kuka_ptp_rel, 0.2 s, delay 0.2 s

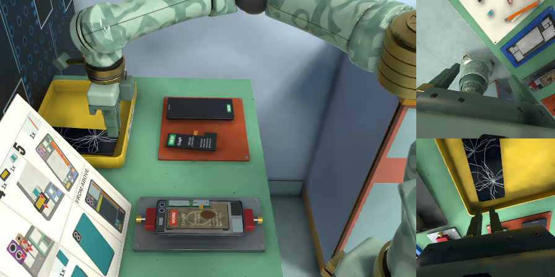R joints 92 88 -86 84 121 -101 64, 419 -606 70, 0 -1 -100, -61 -79 1, 17. L joints 113 7 -88 102 138 -111 131, 410 -36 179, 0 0 -100, 0 -100 0, 110. Torso joints 238. Base. Camera 648 -7 612, -45 -58 -67, -81 58 4

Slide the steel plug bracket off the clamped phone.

R: PTP_REL {A1 6.26, A2 4.33, A3 -6.18, A4 11.59, A5 -1.16, A6 -0.72, A7 6.79}
L: PTP_REL {A1 0.01, A2 0.00, A3 0.00, A4 0.07, A5 -0.01, A6 0.01, A7 0.06}
